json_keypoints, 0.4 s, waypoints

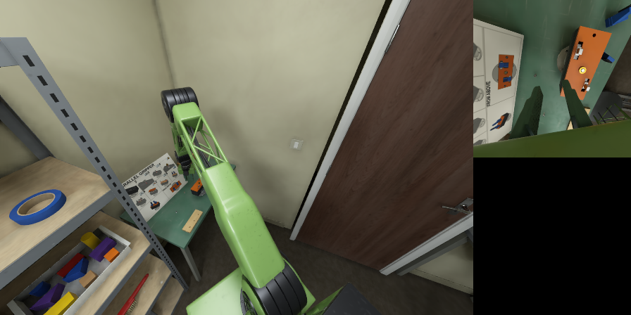R 906 -10 139, 3 0 -100, -49 -87 -2, 36. Base. Camera 12 148 1002, 66 -43 -61, -54 -84 0
{"arm": {"points": [902.3, -9.5, 259.0, 919.9, 15.0, 139.5, 892.6, -34.0, 138.6]}, "base": [0.0, 0.0, 0.000]}

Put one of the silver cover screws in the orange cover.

{"arm": {"points": [925.3, 37.3, 189.5, 928.2, 56.5, 69.6, 926.2, 18.7, 69.5]}}
